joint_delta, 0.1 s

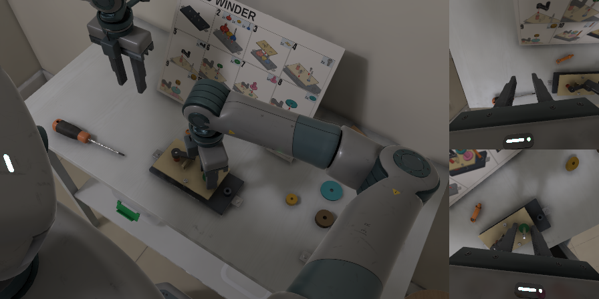R joints 73 11 -89 116 -106 95 -36, 433 47 48, 0 0 -100, -64 -77 0, 38. L joints 112 56 -122 122 -87 72 -111, 502 315 128, 0 0 -100, 12 -99 0, 44. Torso joints 675. Base. Camera 79 -203 850, 46 27 -85, 55 -84 3

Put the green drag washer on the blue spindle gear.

R502500502502503502501500 L501500500500501501500500
